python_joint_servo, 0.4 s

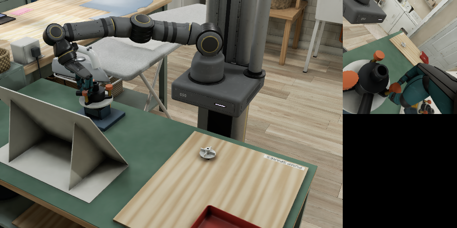R joints 62 77 76 35 -37 106 -108, 465 -279 136, 1 -1 -100, 8 100 -1, 10, tips 14 24 104, 12 56 106, 6 37 52. Torso joints 575. Base. Camera 1377 569 811, -74 -41 -53, -49 87 1
arm.servo_j([1.077, 1.346, 1.331, 0.603, -0.641, 1.849, -1.884])
arm.gripper.move(0.010)
arm.move_thumb(0.014, 0.024, 0.104)
arm.move_index(0.012, 0.056, 0.106)
arm.move_middle(0.006, 0.037, 0.052)
torso.move(0.575)
base.move(0.000, 0.000, 0.000)

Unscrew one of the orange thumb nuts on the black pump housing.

arm.servo_j([1.352, 1.300, 1.399, 1.011, -0.609, 1.502, -1.479])
arm.gripper.move(0.013)
arm.move_thumb(0.014, 0.021, 0.104)
arm.move_index(0.012, 0.058, 0.106)
